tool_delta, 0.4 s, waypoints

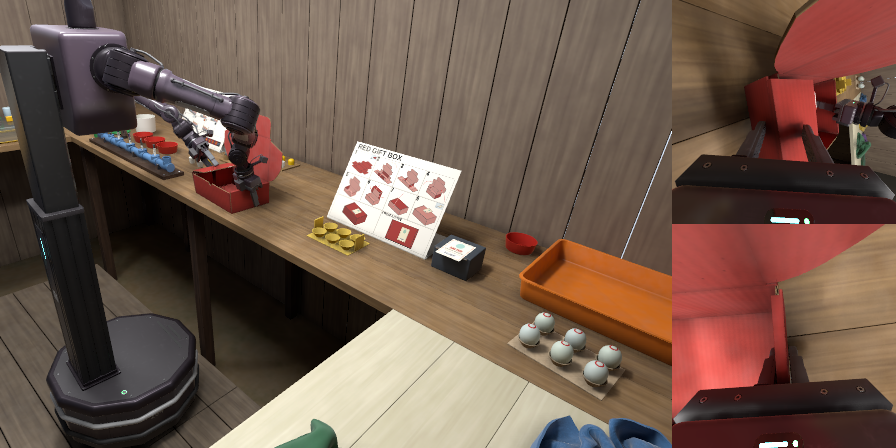R -273 677 1543, 20 96 21, 72 0 -70, 14. L -463 610 1720, 68 61 -41, 29 -74 -61, 52. Base. Camera 698, 3 44 90, 100 -6 0

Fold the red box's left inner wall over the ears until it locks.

R496500507500501500500 L501508519548499500490 B500500500
